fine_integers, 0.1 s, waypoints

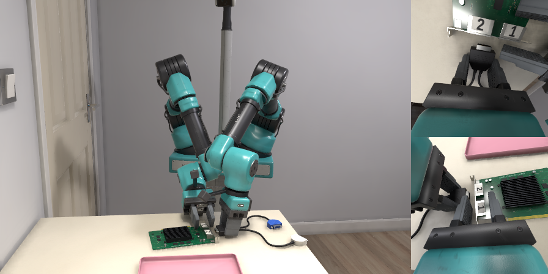R 752 1 29, 85 35 -40, 38 -93 0, 35. L 759 74 18, 6 -15 -99, -93 -38 0, 39. Camera 1699 111 486, -97 -11 -21, -12 99 2
75159,95,2918,-24172,-4782,-15889,3452,75922,7388,1785,25218,-17001,2116,3878

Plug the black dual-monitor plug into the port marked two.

75913,411,2666,-24261,-4728,-15956,3452,76886,7503,1729,25225,-17017,2147,2887
